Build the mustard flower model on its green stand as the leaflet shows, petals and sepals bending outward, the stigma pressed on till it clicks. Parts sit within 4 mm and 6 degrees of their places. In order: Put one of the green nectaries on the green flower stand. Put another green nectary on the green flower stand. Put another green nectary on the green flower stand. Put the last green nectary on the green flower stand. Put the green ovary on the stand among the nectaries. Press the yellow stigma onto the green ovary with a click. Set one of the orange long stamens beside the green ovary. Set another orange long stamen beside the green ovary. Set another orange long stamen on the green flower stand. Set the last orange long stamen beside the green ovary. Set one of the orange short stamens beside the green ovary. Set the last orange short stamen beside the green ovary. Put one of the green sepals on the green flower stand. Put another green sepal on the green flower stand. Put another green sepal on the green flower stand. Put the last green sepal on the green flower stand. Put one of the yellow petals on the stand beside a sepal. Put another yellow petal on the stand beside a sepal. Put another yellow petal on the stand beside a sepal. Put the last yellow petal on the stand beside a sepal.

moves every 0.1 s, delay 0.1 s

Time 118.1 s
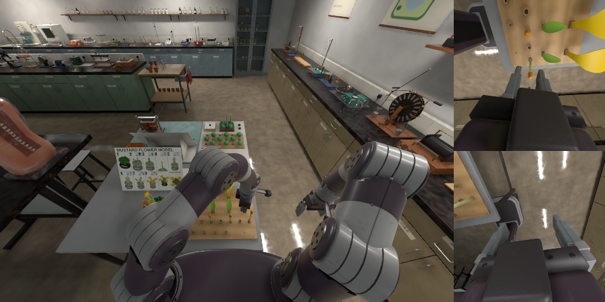C545 R595673321500600500600500500094e572557292 L525682332498600500527501596033e495570301

L518521499
L507516499
L501511499
L499506499
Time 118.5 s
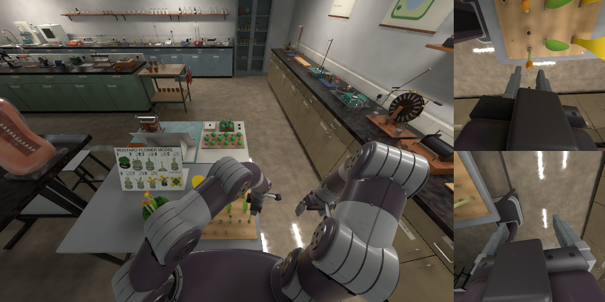C545 R594673320500600500600500500094e572557292 L535691331499600499526501597033e502579302

hold
hold
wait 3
L498499499
hold
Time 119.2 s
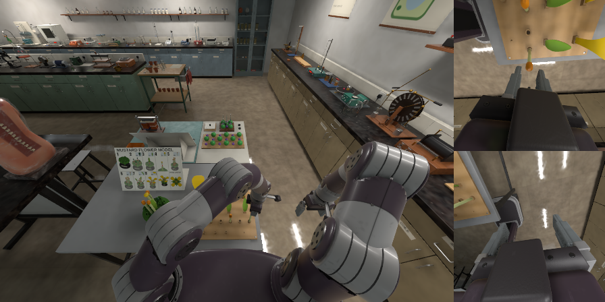C545 R594673321500600500600500500094e572557292 L535692332500600500526500597033e503580303

hold
hold
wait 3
Re498503496 L499509499
L499519498501500500500
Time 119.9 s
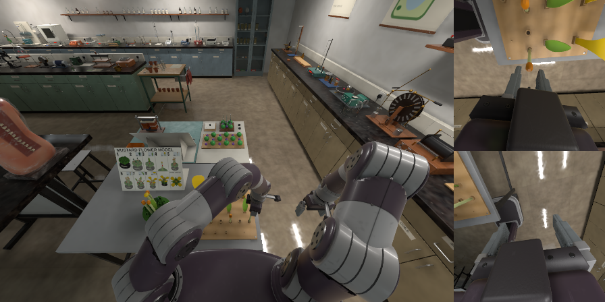C545 R594673321500600500600500500094e572557292 L535692332500600500526500597033e503580303

L499518498
L499510499
hold
hold
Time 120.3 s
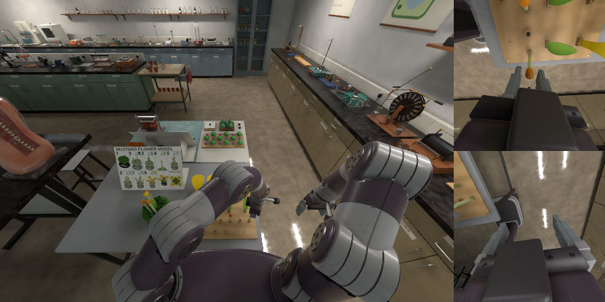C545 R594672320500600500600500500094e571556291 L535698331499600500526500597033e504584304

hold
L499500499500500500478
hold
hold
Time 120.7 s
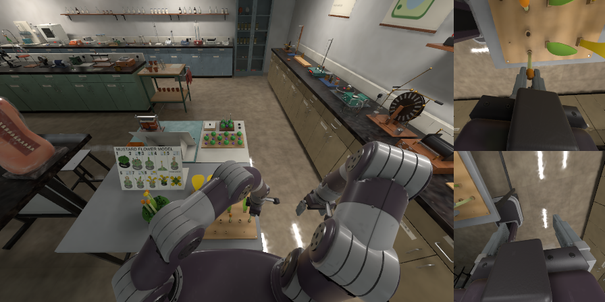C545 R594672321500600500600500500094e572556291 L535698331499600500526500597015e504584304

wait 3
L499497499500500500490
L499494499
L499490499
L499485499
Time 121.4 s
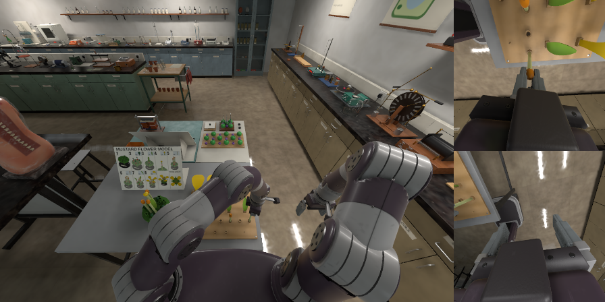C545 R594672320500600500600500500094e572556291 L535696331499600500526500597014e504583303

L497478500
L491473501
L477470506500497500500
L461470510500494500500
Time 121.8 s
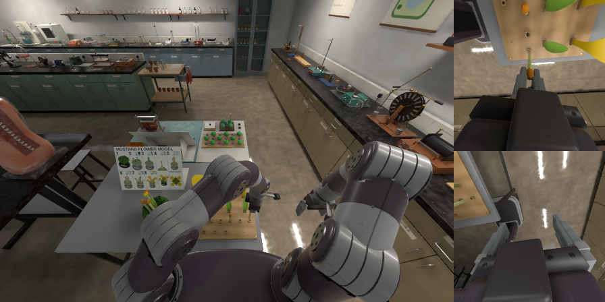C545 R594672320500600500600500500094e571556291 L532687332500600501525499597014e501577302

L448474513500492500500
L440477515500490501500
L437481516499487501500
L436483515499486501500
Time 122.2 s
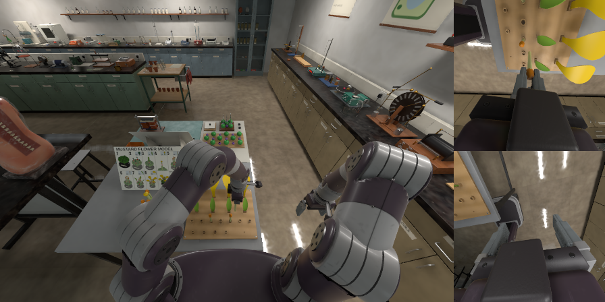C545 R595672321500600500600500500094e572556291 L507675340501600500510500600014e483563303

L435486514500485502500
L434487514500485502500
L434489513500484501500
L434490512500484501500
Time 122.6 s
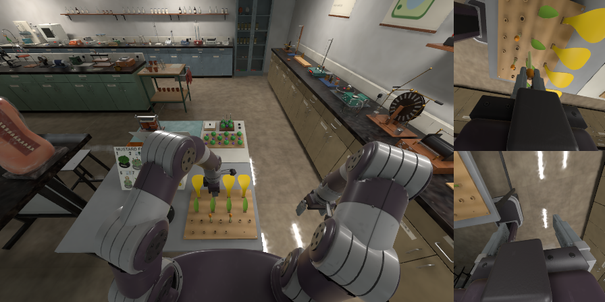C545 R595672320500600500600500500094e572556291 L484670345501600500490500600014e471559304

L433492511500484502500
L432493510500484502500
L432494508500485501500
L432495506500486501500
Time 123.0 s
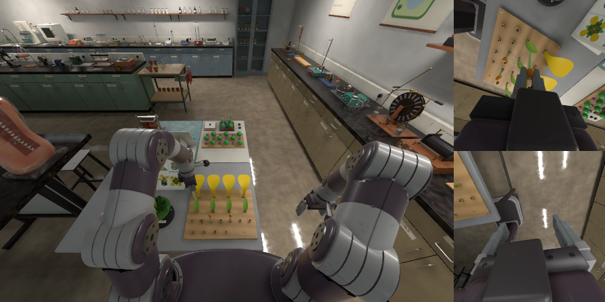C545 R595672320500600500600500500094e572556291 L452667351501600500465501594014e452557305

L432497503500487501500
L432498501500488502500
L434501498500491502500
L438503495500494501500
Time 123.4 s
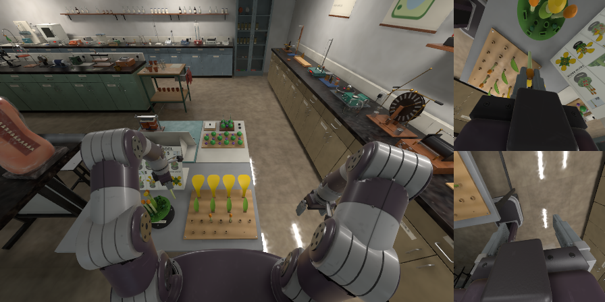C545 R595672320500600500600500500094e572556291 L427666352501600500451501587014e441558305

L450504493500496501500
L465506493
L483508495
L495508498
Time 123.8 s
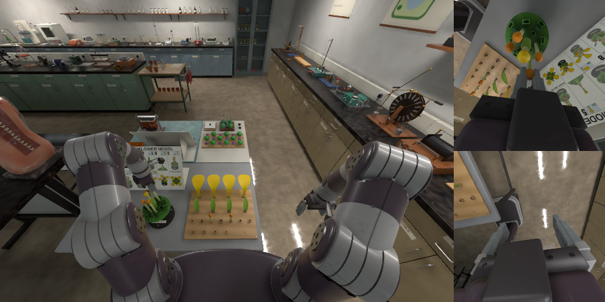C545 R595672320500600500600500500094e573556291 L409669350500600500447500585014e430562306

L500505499
L500502499
hold
hold
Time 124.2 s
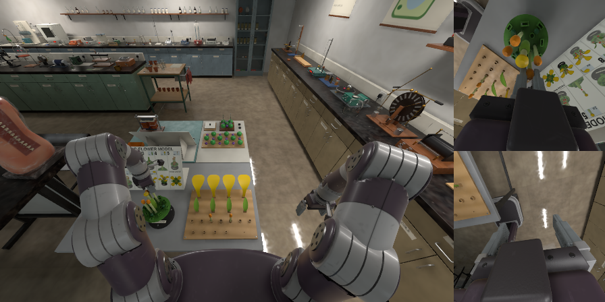C545 R595672320500600500600500500094e572556291 L409670350500600499447500585014e429562306

hold
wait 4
L501499499
hold
hold
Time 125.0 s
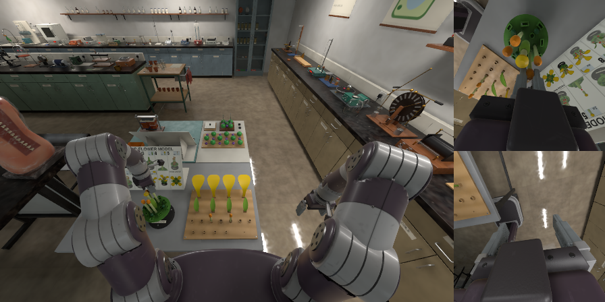C545 R595672320500600500600500500094e572556291 L409670350500600500447500585014e429562306

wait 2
L501501499
L501502498
L500504498
L500505499
